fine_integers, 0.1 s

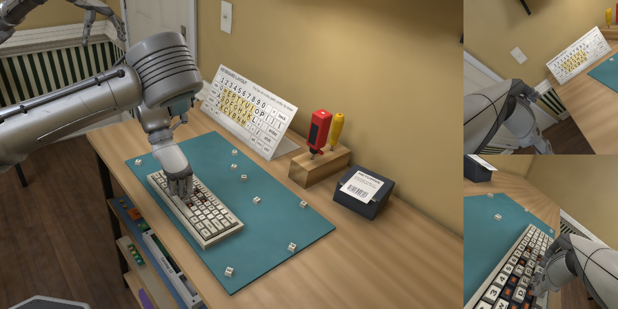R 531 -216 43, -1 -6 -100, -6 -100 6, 3, tips 17 36 122, 18 65 124, 7 47 79, -11 44 69. L 567 323 294, 0 0 -100, -100 0 0, 104, tips 9 10 133, 25 -112 135, 7 -113 135, -11 -113 131. Base. Camera 195 -836 675, 51 63 -58, 80 -60 5
53088,-21581,4269,30828,-998,-52,332,1733,3640,12225,1844,6506,12372,716,4678,7865,-1072,4362,6933,56666,32276,29374,22207,-22184,-8,10370,877,991,13309,2490,-11246,13485,651,-11257,13531,-1136,-11324,13129,0,0,0

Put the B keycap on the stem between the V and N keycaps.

53098,-21553,4197,30926,-1001,-8,448,1735,3544,12217,1844,6606,12371,707,4672,7921,-1074,4363,6924,56676,32271,29372,22205,-22179,-10,10370,877,990,13309,2492,-11246,13485,653,-11257,13531,-1136,-11324,13129,5,0,-4
